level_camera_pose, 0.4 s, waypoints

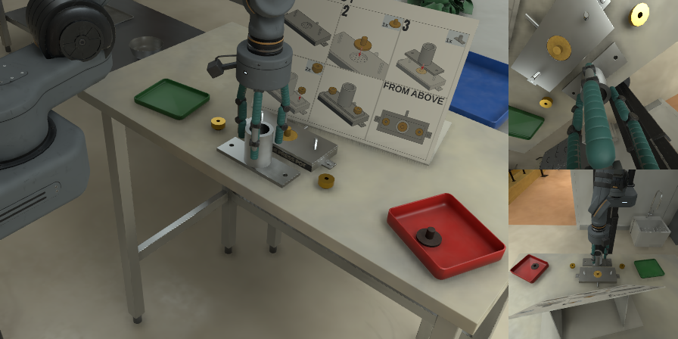R 37 666 963, -1 100 0, 76 0 -66, 70. Base. Camera 722, 3 61 79, 100 -4 0
R509666491499600500576500434070 B500500500

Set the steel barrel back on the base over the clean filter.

R509671491499600500576500434070
